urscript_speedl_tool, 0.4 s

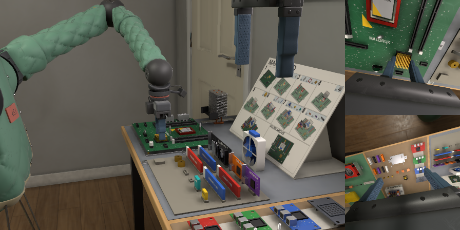R 123 73 513, 0 100 0, -26 0 97, 110. L -47 400 1158, 0 100 0, 26 0 -97, 35. Base. Camera 435, -1 28 96, 100 2 0

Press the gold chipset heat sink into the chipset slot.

speedl(in_tool([0.004, 0.000, -0.002, 0.00, 0.00, 0.00]), a=5) # right
rq_move(0) # right
speedl(in_tool([-0.001, -0.001, 0.052, 0.00, 0.00, 0.00]), a=5) # left
rq_move(197) # left
set_base([0.000, 0.000, 0.000])
